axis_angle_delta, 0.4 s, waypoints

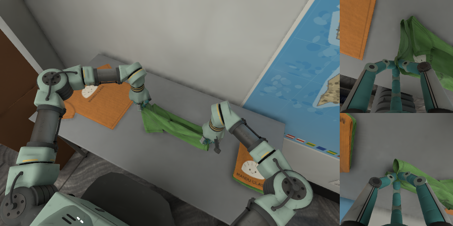R 537 -167 141, 0 0 -100, 7 100 0, 3, tips 0 -6 147, 9 6 147, -10 7 147. L 564 205 140, 0 0 -100, 82 -57 0, 1, tips 0 11 144, 6 -5 142, -5 -4 142. Base. Camera 160 -128 888, 49 21 -85, 43 -90 3

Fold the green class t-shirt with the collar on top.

right position: -0.2 -0.2 3.6; rotation: -0.06 0.10 0.99 0.6; gripper: 2.8; thumb: 0.0 2.6 -1.8; index: -2.9 -1.7 -2.4; middle: 3.0 -1.8 -2.4
left position: -0.7 -0.1 3.6; rotation: 0.35 0.31 0.88 1.1; gripper: 0.7; thumb: 0.0 -1.7 -1.0; index: -1.9 1.2 -1.4; middle: 1.8 1.1 -1.3
base: 0.0 0.0 0.0
